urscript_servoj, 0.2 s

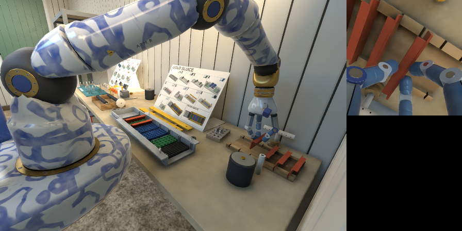R joints 33 59 32 66 -39 63 -87, 630 -211 71, 1 -15 -99, 0 99 -15, 15, tips 0 -17 147, 12 9 145, -11 9 146. Torso joints 578. Base. Camera 60 -398 348, 59 71 -38, 78 -63 4
servoj([0.5818, 1.0223, 0.5526, 1.1487, -0.6890, 1.0968, -1.5130])
rq_move(229)
set_thumb([0.000, -0.017, 0.147])
set_index([0.012, 0.009, 0.145])
set_middle([-0.011, 0.009, 0.146])
set_torso([0.578])
set_base([0.000, 0.000, 0.0000])

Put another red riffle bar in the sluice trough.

servoj([0.6033, 0.8851, 0.5699, 1.3355, -0.6640, 1.0666, -1.4496])
rq_move(254)
set_thumb([0.000, -0.009, 0.144])
set_index([0.009, 0.004, 0.143])
set_middle([-0.008, 0.003, 0.144])
